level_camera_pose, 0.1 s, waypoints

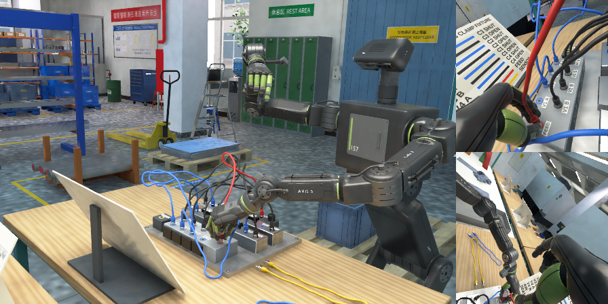R 117 139 1337, -3 94 -35, 14 -34 -93, 48, tips 15 4 124, 15 90 125, 7 43 74, -10 40 66, -21 39 59. L -6 523 1158, -12 96 26, 99 13 -3, 6, tips 14 -36 124, 24 -57 125, 6 -56 125, -10 -43 56, -22 -41 51. Base. Camera 612, 1 23 97, 100 -3 0
R529535584497594465514466407048t500500500i500500500m500500500r500500500l500500500 L499631539488596526599513497006t500500500i500500500m500500500r500500500l500500500 B500500500

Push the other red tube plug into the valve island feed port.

R529535584497594465514466407047i500500499l499500500 L499633540489596526599513497000t502484495i498509497m500508497l501501501
